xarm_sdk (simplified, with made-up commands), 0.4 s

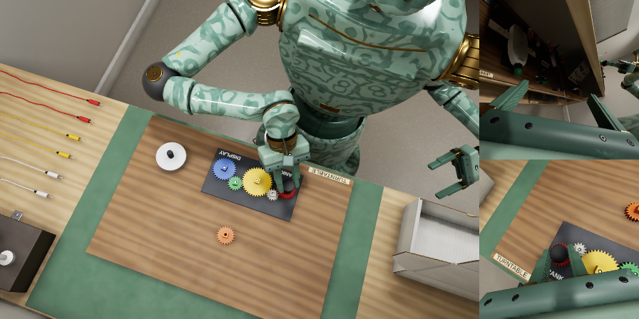R 461 -40 863, 43 36 -83, 65 -76 0, 31. L 234 366 709, 71 -66 -24, -30 -60 74, 110. Base. Camera 764 -58 1739, -34 -12 -93, -37 93 1
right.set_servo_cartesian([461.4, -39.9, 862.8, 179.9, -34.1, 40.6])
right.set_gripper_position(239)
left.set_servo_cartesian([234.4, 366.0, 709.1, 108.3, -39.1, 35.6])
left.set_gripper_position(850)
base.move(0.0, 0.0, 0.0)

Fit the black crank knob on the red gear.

right.set_servo_cartesian([461.9, -39.6, 855.0, 179.9, -34.1, 40.6])
right.set_gripper_position(1)
left.set_servo_cartesian([234.4, 366.0, 709.0, 108.4, -39.1, 35.6])
base.move(0.0, 0.1, 0.0)
